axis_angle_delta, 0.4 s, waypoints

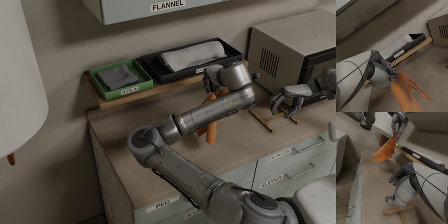R 653 -154 137, -2 36 -93, 34 88 33, 42, tips 14 22 134, 25 80 136, 6 80 135, -12 80 132. L 662 140 297, 32 -3 -95, -94 -16 -31, 0, tips 18 -45 133, 27 -56 136, 9 -54 136, -11 -51 132. Base. Camera -330 543 996, 78 -18 -61, -23 -97 -1

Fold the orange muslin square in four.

right position: -0.7 1.2 2.0; rotation: 0.12 0.40 -0.91 17.5; gripper: 4.2; thumb: 0.0 0.0 0.0; index: 0.0 0.0 0.0; middle: 0.0 0.0 0.0; ring: 0.0 -0.1 0.0
left position: 0.0 0.0 0.0; rotation: 0.11 0.23 -0.97 0.7; thumb: 0.5 -3.7 -2.0; index: -0.8 2.5 -1.3; middle: -0.4 1.4 -0.8; ring: 0.0 0.0 0.0
base: 0.1 0.0 0.0
